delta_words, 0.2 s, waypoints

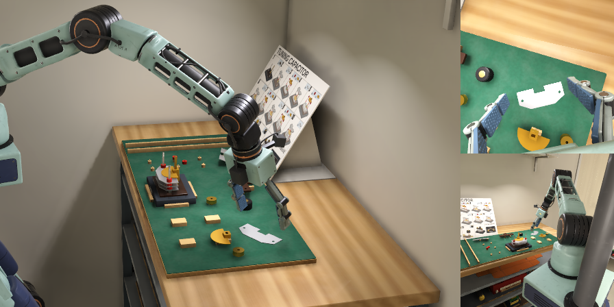R 100 790 1555, 23 94 25, 73 0 -68, 116. Base. Camera 851, 1 38 92, 100 -3 0

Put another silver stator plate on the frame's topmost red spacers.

R right 0 tipaway 0 B500500500
